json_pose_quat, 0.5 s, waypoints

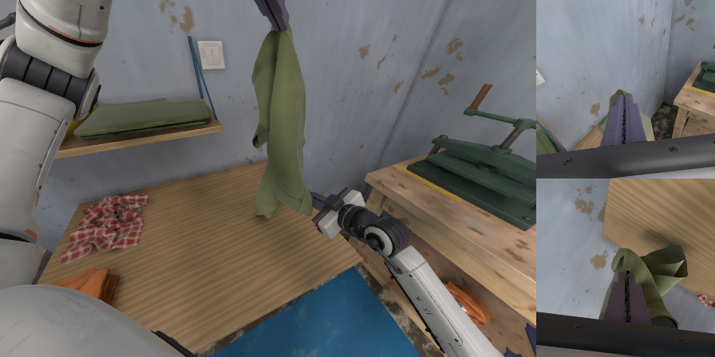R 578 118 997, 56 75 -35, -82 44 -37, 3. L 542 205 1415, 91 5 -42, 5 -100 0, 2. Base. Head 26 37. Camera 148 38 1383, 72 35 -61, 44 -90 0
{"right": {"position": [0.578, 0.118, 0.997], "rotation": [0.551, -0.508, 0.645, 0.150], "gripper": 0.003}, "left": {"position": [0.542, 0.205, 1.415], "rotation": [0.013, -0.841, -0.021, -0.540], "gripper": 0.002}, "base": [0.000, 0.000, 0.000], "head": [0.452, 0.651]}

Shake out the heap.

{"right": {"position": [0.603, 0.093, 1.077], "rotation": [0.512, -0.452, 0.709, 0.174]}, "left": {"position": [0.492, 0.226, 1.353], "rotation": [0.002, -0.877, -0.004, -0.480], "gripper": 0.004}, "base": [0.000, 0.000, 0.001], "head": [0.447, 0.647]}
